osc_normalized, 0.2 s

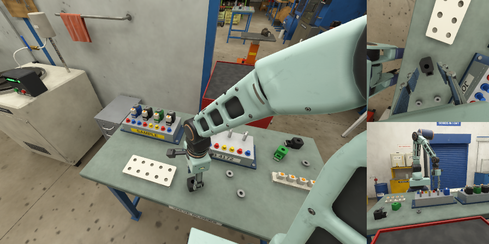R 270 197 78, -1 1 -100, 83 55 0, 60. Base. Head 17 44. Camera -1 159 640, 69 21 -69, 29 -96 0

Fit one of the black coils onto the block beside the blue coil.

[-0.017, 0.000, -0.047, 0.000, 0.000, 0.028, 0.14, 0.000, 0.000, 0.000, 0.000, 0.000]
